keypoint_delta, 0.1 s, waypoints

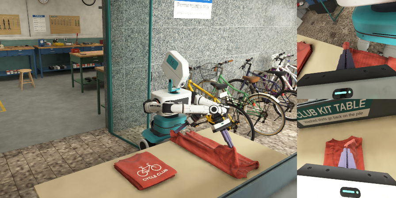R 557 788 1527, 42 81 -41, -87 23 -45, 2. L 240 855 1874, -70 71 10, 38 25 89, 3. Base. Camera 1741, 1 30 95, 100 -2 0

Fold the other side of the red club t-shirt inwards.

R547565537500498497508497501 L531533523486488488491488497 B500500500
